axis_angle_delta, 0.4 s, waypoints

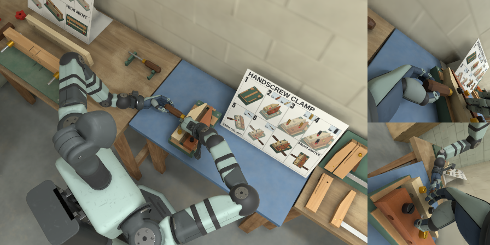R 447 67 940, 32 16 -93, -32 95 6, 48, tips 12 9 105, 20 69 105, 5 70 105, -8 34 55. L 440 210 908, 30 -95 -1, -89 -28 35, 22, tips 12 -22 104, 20 -57 105, 5 -56 105, -9 -35 48. Base. Camera 96 -344 2215, 25 32 -91, 80 -61 0

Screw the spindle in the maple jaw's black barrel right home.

right position: 0.0 -0.1 -0.5; rotation: 0.29 0.96 0.00 0.4; gripper: 4.8; thumb: 0.3 -0.1 0.0; index: 0.0 0.0 0.0; middle: 0.0 0.0 0.0; ring: 0.0 0.0 0.0
left position: 0.1 -0.1 0.0; rotation: 0.05 -1.00 0.01 2.2; gripper: 2.4; thumb: 0.0 0.1 0.0; index: 0.0 -0.1 0.0; middle: 0.0 -0.1 0.0; ring: 0.1 0.1 0.0
base: 0.0 0.0 0.0
